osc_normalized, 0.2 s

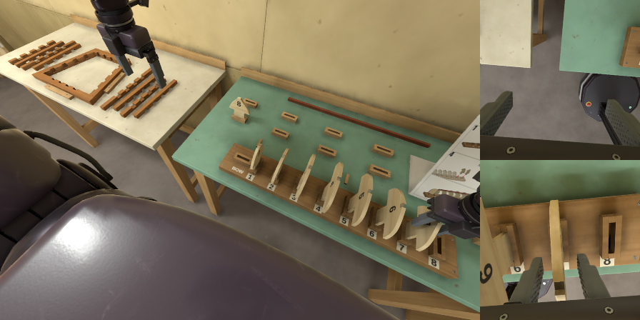R 460 -349 121, 0 0 -100, 0 -100 0, 40. L 407 484 331, 0 0 -100, 0 -100 0, 110. Base. Head 28 57. Camera 117 33 646, 47 25 -84, 47 -88 0

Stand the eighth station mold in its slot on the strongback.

[0.011, 0.029, 0.199, 0.000, 0.001, -0.014, 0.28, 0.002, -0.001, 0.000, 0.000, 0.000, 0.000, -1.00, 0.000, 0.000, 0.000, 0.000, 0.000]
